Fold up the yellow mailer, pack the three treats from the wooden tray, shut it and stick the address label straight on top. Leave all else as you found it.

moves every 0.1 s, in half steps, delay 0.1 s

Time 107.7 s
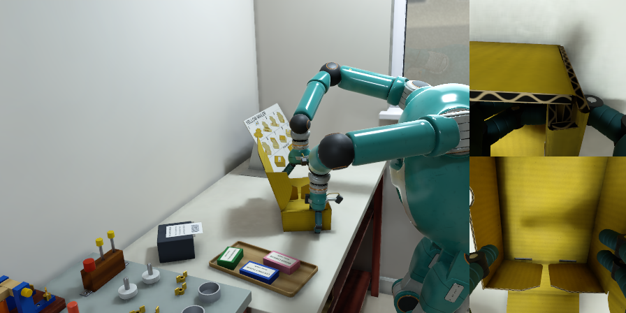C518 R551650612500600500400500494100t500441645i512558646m488558646e589557666 L558676571495600502495501400003t500515627i512494625m488495627e558584503

R523486582500510500500e543482561
R526490594500512498500e552482566
R526494600500514498500e558488567
R526500600502514498500
R526504600502516500500
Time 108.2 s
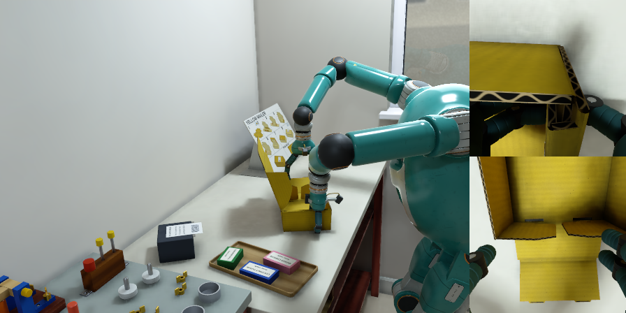C518 R557647633500600500400500503105t500438645i512561646m488560646e601553682 L558676571495600502495501400003t500515627i512494625m488495627e558584503

R526512598500518500500
R524518596498518500500
R520524597498518500500e556512544
R520534595496518500500e553512538
R519540587494518500500
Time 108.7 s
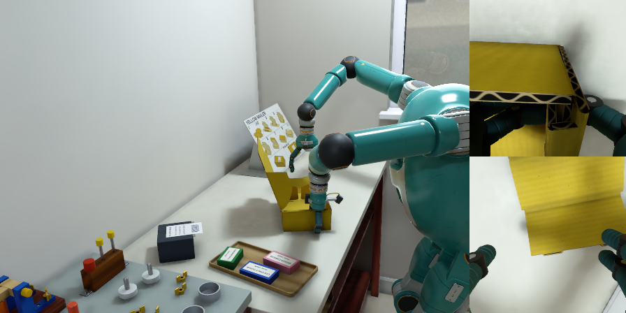C518 R564650659500600499402500519105t500438645i512561646m488560646e618555697 L558676571495600502495501400003t500515627i512494625m488495627e558584503

R514546567494514499500
R508550544492508499500
R501550518490502499500
R500546504488498499500
R498544496486496499500
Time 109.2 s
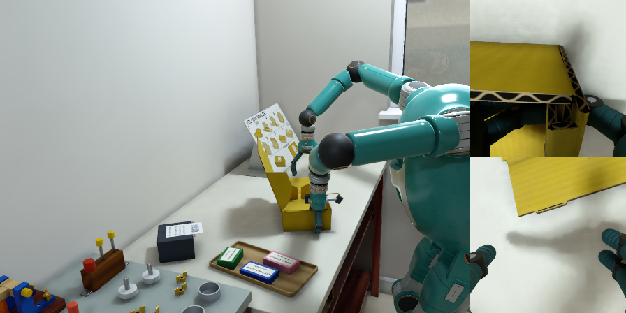C518 R568662674500600491404502529105t500438645i512561646m488560646e625562702 L558676571495600502495501400003t500515627i512494625m488495627e558584503

R495538492488496499500
R497524484492498499500
R498508474496502498500
R497498468500504500500e487492491
R497494466500504502500e487488491
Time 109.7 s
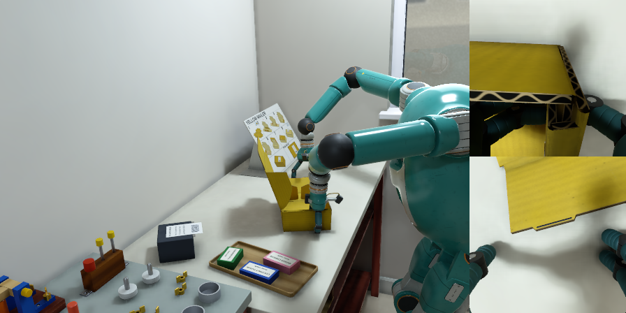C518 R567670671501598482404506527105t500438645i512561646m488561646e623567702 L558676571495600502495501400003t500515627i512494625m488495627e558584503

R497486466502506504500
R501482462502510506500
R498478456504510504500
R498482446508510499500 L508532495
R495484440512508499500
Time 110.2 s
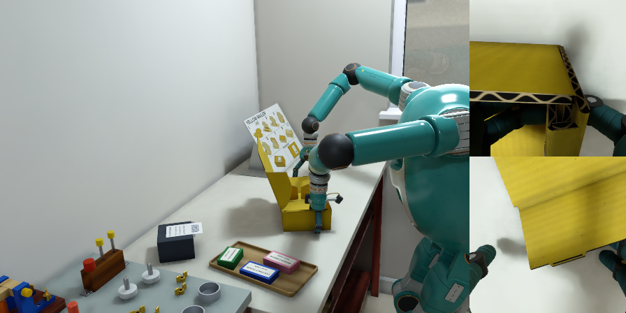C518 R568666661496599485406502534106t500438645i512561646m488561646e621563700 L558676571495600502495501400003t500515627i512494625m488495627e558585503

R495484444512508499500i500499501e459478467
R497490466508506499500
R499498488
hold
hold
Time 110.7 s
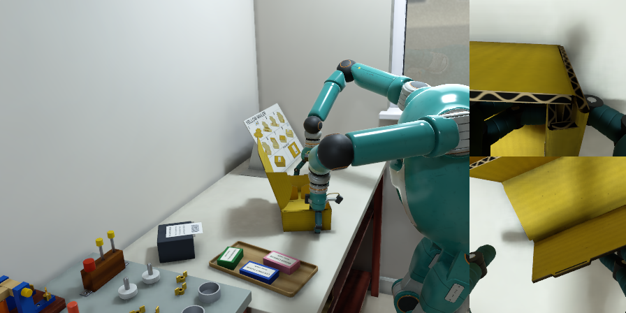C518 R567662650496600493408499540106t500438645i512562647m488561646e613559695 L558676571495600502495501400003t500515627i512494625m488495627e558585503

hold
R498488480510504503500i500498500
R501474460519510508500
R498470450521510514500i500497500
R496474450518508519500
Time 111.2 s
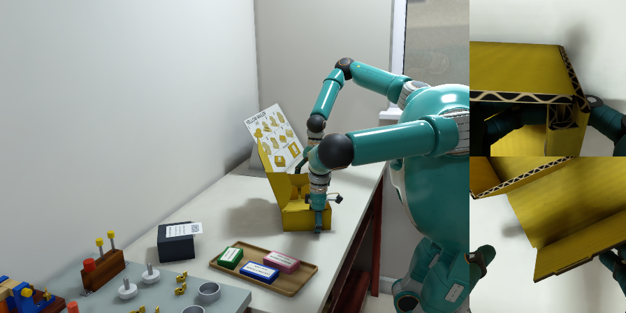C518 R567659646492600502411491544107t500438645i512563646m488561646e610556692 L558676571495600502495501400003t500515627i512494625m488495627e558585503

R492478451514504521500i500496501
R488482451512502523500e466484459
R484488451510498521500i500497501e464490457
R482492451507492517500e467496461
R486498455505484512500e473502468
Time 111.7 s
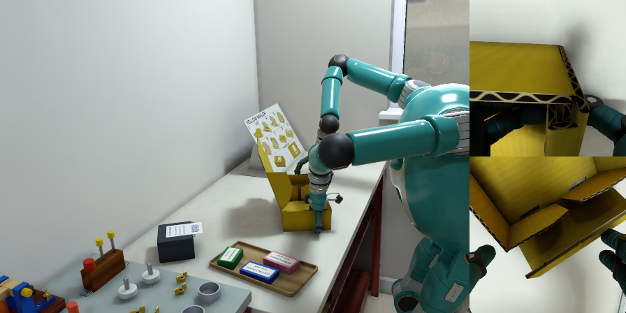C518 R565654634473595515415469544105t500438645i512560647m488561646e602552681 L558676571495600502495501400003t500515627i512494625m488495627e558584503

R491500461502474506500e484496479
R491502467502466498500
R491506469503462490500 L508534495
R488510471504462482500i500499500
R486516473506466471500
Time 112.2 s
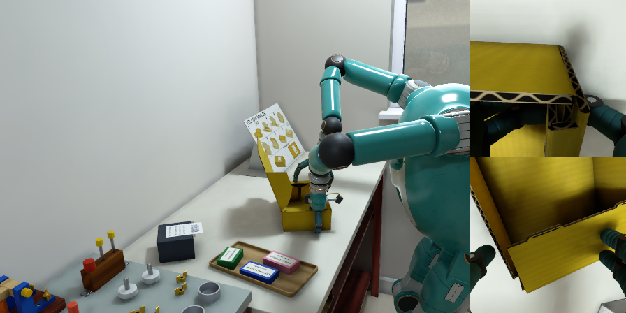C518 R562653624470595509407469518105t500438645i512560647m488561646e597551674 L558676571495600502495501400003t500515627i512494625m488495627e558584503

R486520477509472463500
R488522481511476459500i500501500
R493524491512478453500m500499501
R496522500514480449500i500501500
R497514510510484451500i500501500m500497502
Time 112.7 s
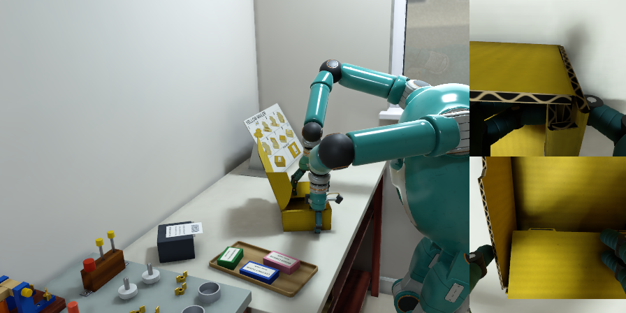C518 R560658619502599515400503494106t500438645i512560647m488563646e589554664 L558676571495600502495501400003t500515627i512494625m488495627e558584503

R499506518508486455500 L508532495
R500500520507488459500
R498498518507490465500m500495501
R492498519506492473500m500494501
R488498519506492479500m500493501
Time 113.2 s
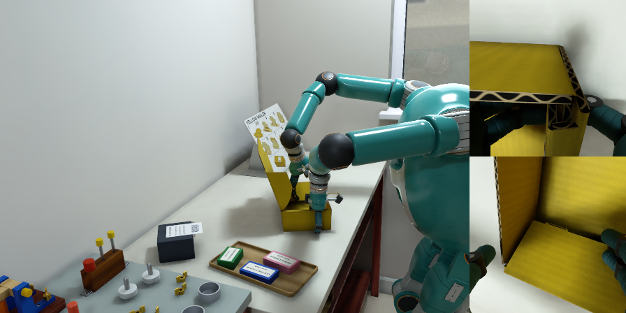C518 R560657622533592522409538483107t500438645i512560647m488564646e584565656 L558676571495600502495501400003t500515627i512494625m488495627e558584503

R484498521505492486500
R480500526505496492500
R474502530504504498500m500496501
R473504532504512502500
R478504530m500499500
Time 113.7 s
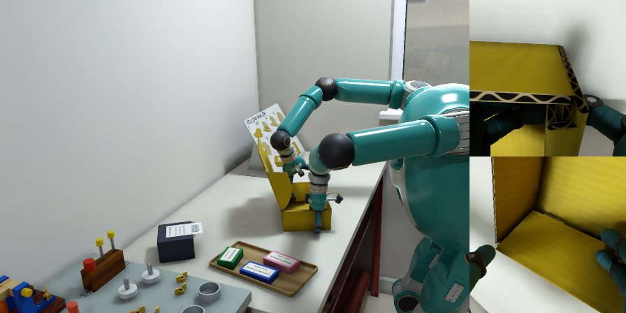C518 R555656624540588524414545478104t500438645i512560647m488556647e582569653 L558676571495600502495502400003t500514627i512494625m488494627e558584503

R488504527508510501500m500502500
R494506525508508501500m500503500
Rm500504500 L507534493
R496508522508508499500
R496518518511504491500m500505499
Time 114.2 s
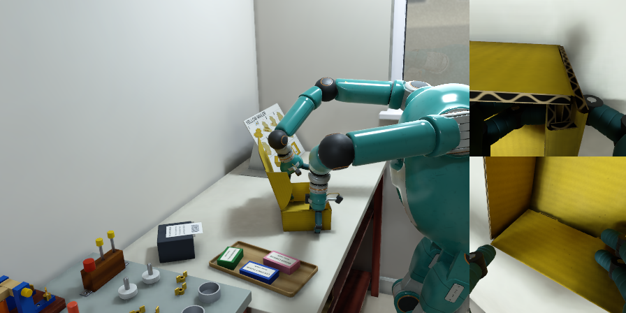C518 R554656625540589523413545479104t500438645i512560647m488557647e582570653 L558676571495600502494502400003t500514627i512494625m488494627e558584503

R495524514513502483500m500506499
R496518518511510489500m500507499
R496502526508518499500e501498508
R496498528506516503500m500504500e503488514
R494498529
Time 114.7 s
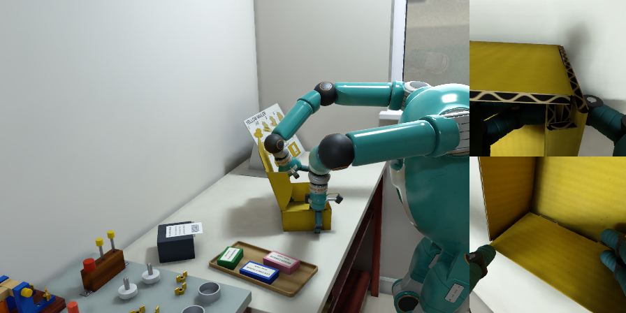C518 R554657625545586523415550482107t500438645i512560647m488563646e581573650 L558676571495600502494502400003t500514627i512494625m488494627e558585503

Rm500500501
Rm500498501
hold
Rm500496501
R497508516510506499500m500495501
R499514508510500495500m500494501
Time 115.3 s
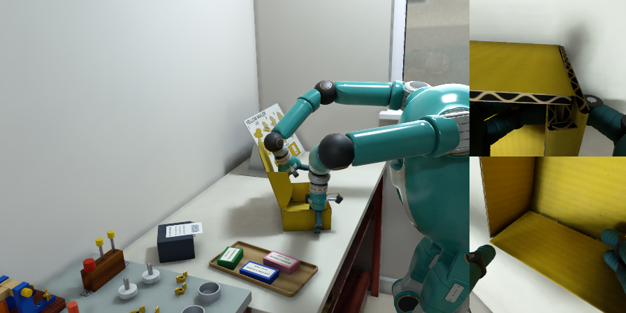C518 R554657626545586523415549482108t500438645i512560647m488565646e581572651 L558676571495600502494502400003t500514627i512494625m488494627e558585503

R502520504511496489500m500493501
R506526503511496483500
R507522509511500483500m500493501
R503512518507506489500
R500506522506510496500m500494502
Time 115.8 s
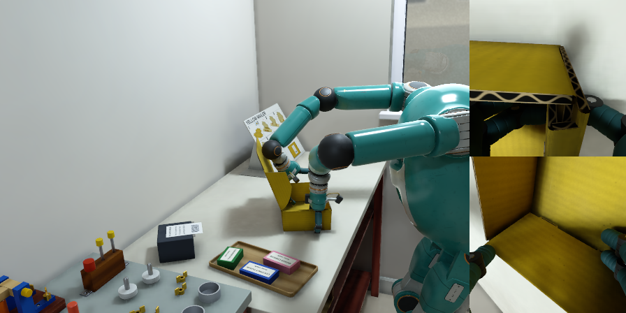C518 R554660625551581529420557480107t500438645i512560647m488562646e579578644 L559676571495600502494502400003t500514627i512494625m488494627e558585503

R500504526506514500500
R498500526506514501500m500493502
R498494526506512503500
R496492524
R496496522508508503500m500493501
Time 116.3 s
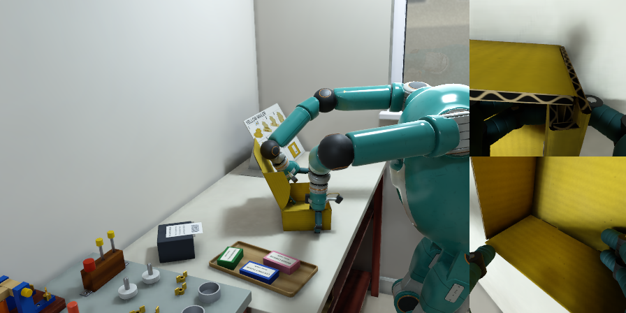C518 R555660626553581525420558484106t500438645i512560647m488562647e580578647 L559676572495600502494502400003t500514627i512494625m488494627e558585503

hold
hold
hold
hold
hold
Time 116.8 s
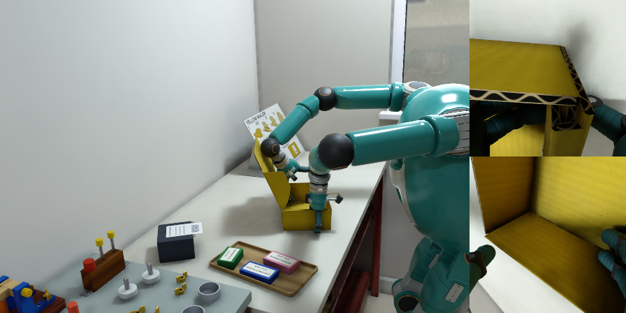C518 R554659627553581525419557485106t500438645i512560647m488560647e580578648 L559676572495600502493502400003t500514627i512494625m488494627e558585503

hold
R497500516506510503500
R499498518506512505500m500495501
R500496520504514506500 L507532491
R500496520505514508500
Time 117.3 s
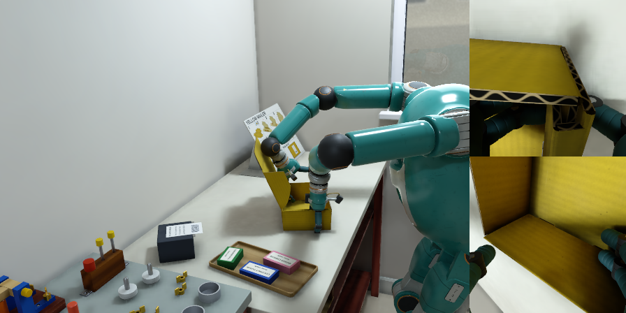C518 R555659627552582523418556488105t500438645i512560647m488560647e580577649 L559676572495600502493502400003t500514627i512494625m488494627e558585503

R498498520506512505500
hold
Rm500497500 L507534489
hold
hold
R497504514508504505500
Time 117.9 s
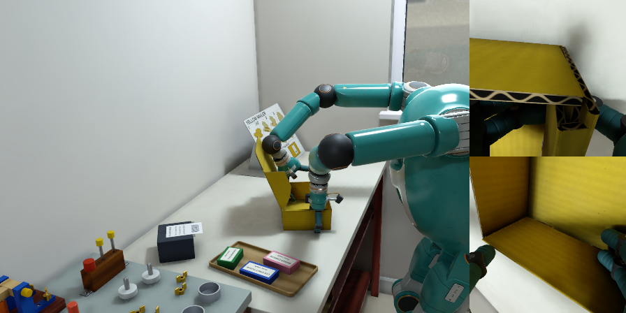C518 R555659627551583520416554490105t500438645i512560647m488560647e581576652 L559676572495600502493502400003t500514627i512494625m488494627e558585503

R497508508509502509500m500497500
R497510508507504513500
R497510508503504516500m500498500
R497512510501506514500t500502501m500499500
R497516508501506514500m500501500e505486514
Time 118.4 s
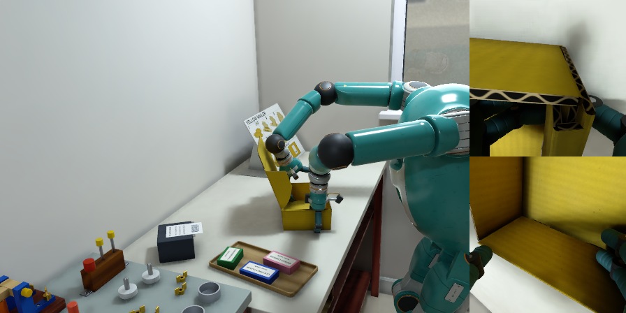C518 R555660627545587521413547489107t500435644i512560647m488557647e582574653 L559676572494600502493502400003t500514627i512494625m488494627e558585504

R497520508503508514500t500505502
R499522510503508514500t500508503m500503500
R499526510501506514500t500511504m500505499
R499528512501506514500t500514504m500506499
Rt500517505
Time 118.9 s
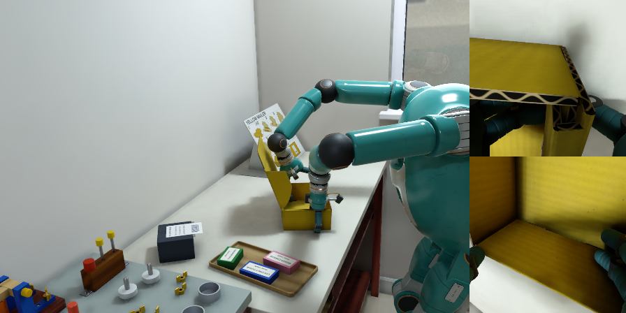C518 R555660627541589519410543492114t500427643i512560647m488557648e582572654 L559676572495600502493502400003t500514627i512494625m488494627e558585504

Rt500520505m500506498
Rt500523505m500505498
Rt500516504i500498500m500500499
R497522516t500516504i500496501m500496501
Rt500516504i500495501
hold
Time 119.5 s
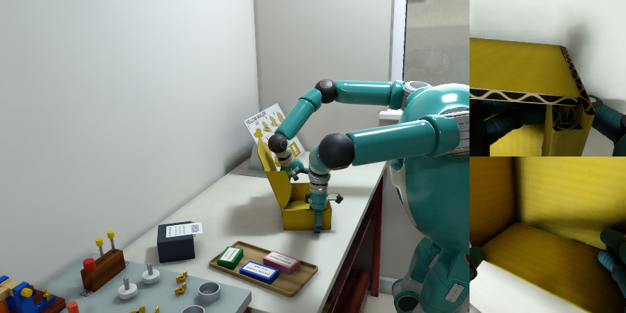C518 R555661626541589519410543495115t500428643i512559647m488559647e582572655 L559676572495600502493502400003t500514627i512494625m488494627e558585504

R501518516502498500500t500516504i500498500
R503514518503496490500
R505508518505496486500
R503500518503498488500i500502500m500499500
R501496518501500494500t500509503m500499500
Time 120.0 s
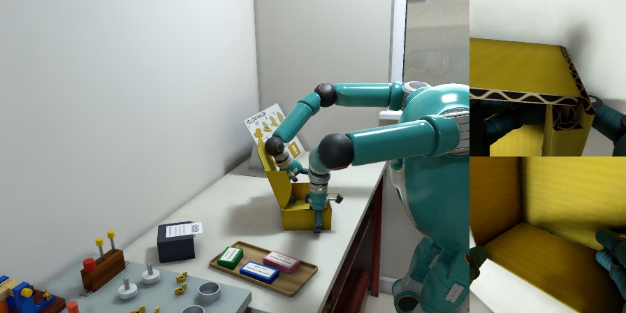C518 R556661627549585520414551495108t500432644i512555648m488558647e581576652 L559676572495600502493502400003t500514627i512494625m488494627e558585504

R499494518502502500500t500506501i500503499m500499500
R498492520502504502500t500504501
R498492522504508504500t500502500i500502499m500498500
Ri500502500
Ri500501500m500497500
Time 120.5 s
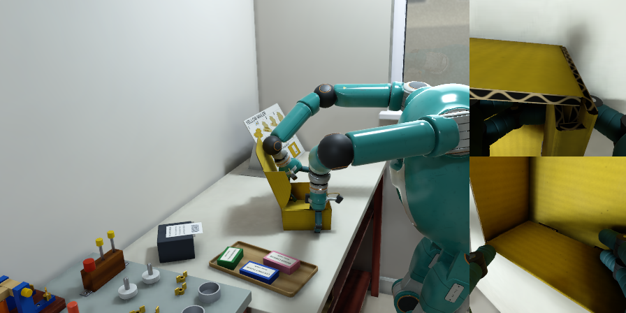C518 R557659627552583518416554495105t500438645i512558647m488562647e581575653 L559676572495600502493502400003t500514627i512494625m488494627e558585504

L507536489
hold
R494502521506506505500
R494506521507506509500
R494510519507506511500
R494514519507508513500
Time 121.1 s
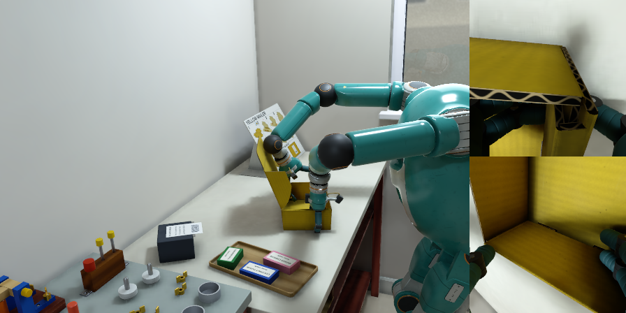C518 R557659628551584517415552495106t500437645i512559647m488561646e582575654 L559676572495600502493502400003t500514627i512494625m488494627e558585504

R494516519507508513500i500501500m500499501
R494518519507506513500m500501500
R496520518507504513500t500505502
R498522518505504516500
R498524518505504516500e505486516
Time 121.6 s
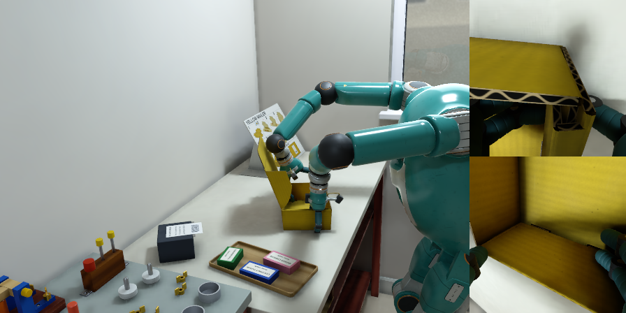C518 R556661627545587517412547496111t500430643i512560647m488557647e582574655 L559676572495600502493502400003t500514627i512494625m488494627e558585504

R498528518503502518500
R499528518503498518500
R500526520
Rt500514504m500503499
hold
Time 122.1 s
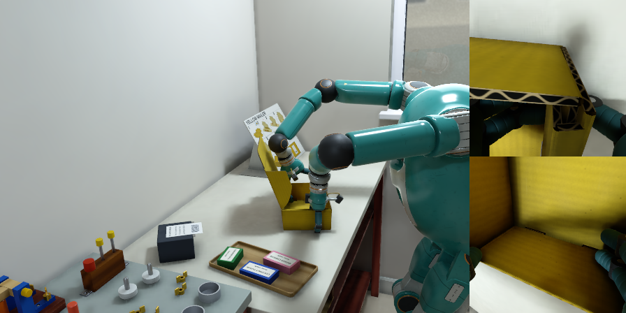C518 R555662627541590517409542498116t500425642i512560647m488557647e582572656 L559676572495600502493502400003t500514627i512494625m488494627e558585504

Ri500499500
Rt500513504i500497500m500499500 L507532489
Ri500499500m500500501
hold
R498512522500494504500t500511503i500501500m500501500
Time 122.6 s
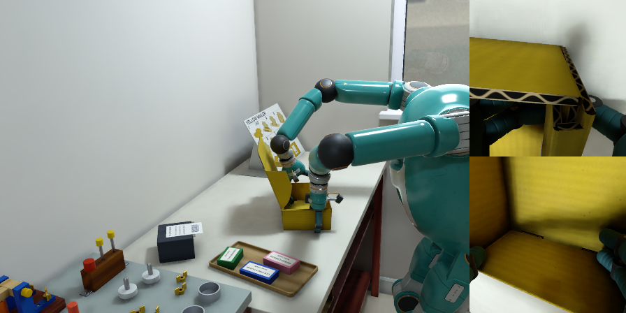C518 R556663627539591517408539500113t500429643i512558647m488559647e583571656 L559676572495600502493502400003t500514627i512494625m488494627e558585504

R499506518500498498500
R499502514501500490500t500512503i500500501m500499500 L507534489
R501496510501500486500
R501492510502500482500
R501488510502500480500t500505501
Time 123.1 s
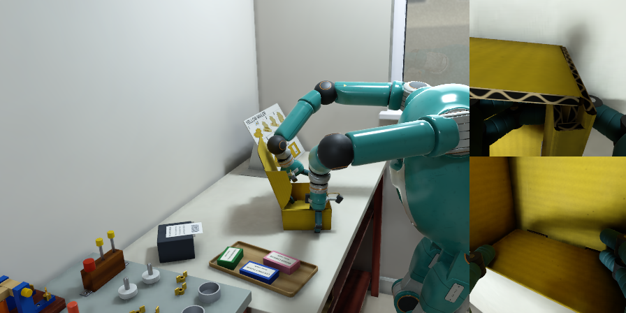C518 R556662627545588516411546502105t500439646i512559647m488562647e582573655 L559676572495600502493502400003t500514627i512494625m488494627e558585504

R499486512502498482500t500504501i500498500m500494501
R497488514505488486500t500504500i500497500m500492501
R498492518503482492500t500502500m500493501
R497498516504488496500t500500499i500499500m500494501
Rt500498500i500501500m500496501
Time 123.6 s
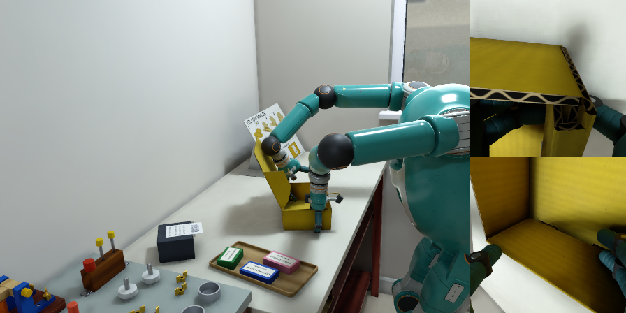C518 R556659628554582520417556493098t500444646i512556647m488561647e581576651 L559676572495600502493502400003t500514627i512494625m488494627e558585504

Ri500500499m500495500
Rt500497500i500503499m500498500
R499502510504502502500t500496500i500504500m500499500
R497506510504502506500i500504500m500499500
R495506510505504510500
hold
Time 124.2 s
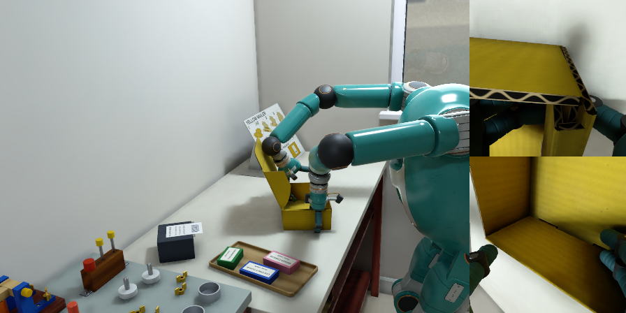C518 R556659628553582521417555492105t500439646i512560647m488561647e581576651 L559676572495600502493502400003t500514627i512494625m488494627e558585504

hold
R498502500500500500500
Rt500500499
hold
hold
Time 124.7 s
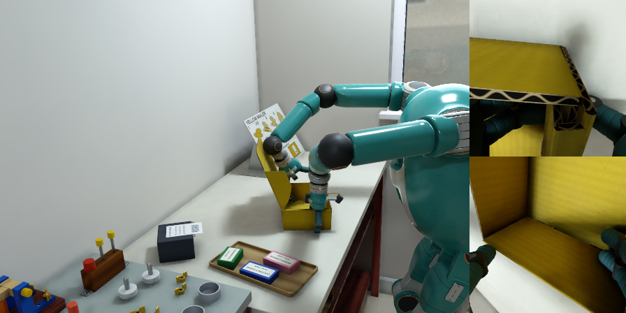C518 R556660628551584520416553491106t500438646i512560647m488561647e581576652 L559676572495600502493501400003t500514627i512494625m488494627e558585504

hold
R497506508503504508500
R495510512503508516500
R493510511501508516500
R493514511503506514500t500503502
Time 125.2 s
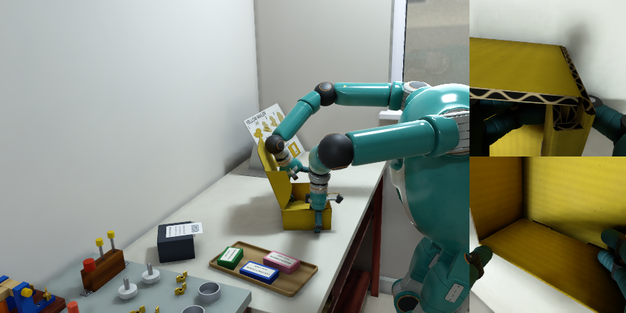C518 R556660628546586520413549493108t500435644i512560647m488559647e582574654 L559676572495600502493502400003t500514627i512494625m488494627e558585504

R495516510503506514500t500505502
R495518512503506514500t500508503m500503499
R495520512501506516500t500511504m500504499
R495522512503506518500t500513504m500505499
R495522512t500516504m500506498
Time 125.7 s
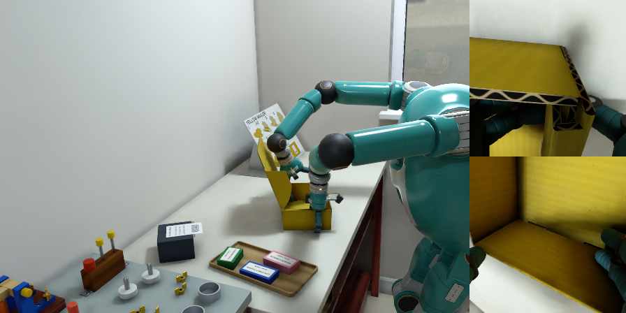C518 R555661628543589518411544493114t500428643i512560647m488557648e582573656 L559676572495600502493502400003t500514627i512494625m488494627e558585504

R495522510503508514500t500520505m500507498
Rt500522505m500508498
Rt500524505m500508498
Rt500525505
Rt500527505m500508497
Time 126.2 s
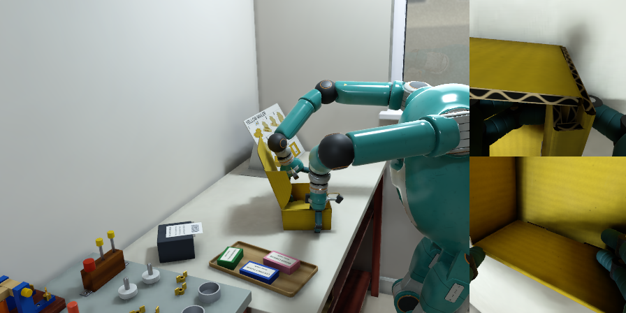C518 R555661628542589518411544493114t500429643i512560647m488559647e583573657 L559676572495600502493502400003t500514627i512494625m488494627e558585504

R495524510505508518500t500529505m500508497
R493526511504508520500t500530505m500508498
R493530511504510522500t500532505
R493532511504510524500t500533505
R493534511t500535505
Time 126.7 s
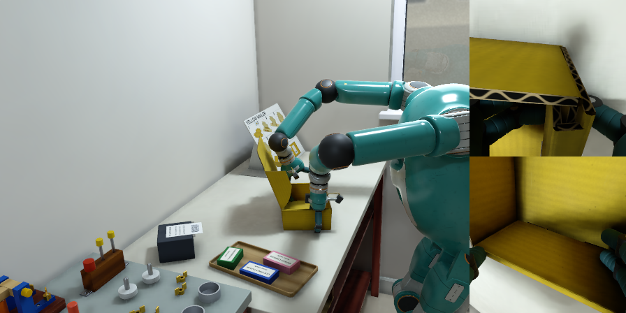C518 R556661628541590518410542494115t500430643i512560647m488562646e583572657 L559676572495600502493502400003t500514627i512494625m488494627e558585504

Rt500537505
Rt500538505
Rt500538504
Rt500538504m500504499
Rt500539504m500503499
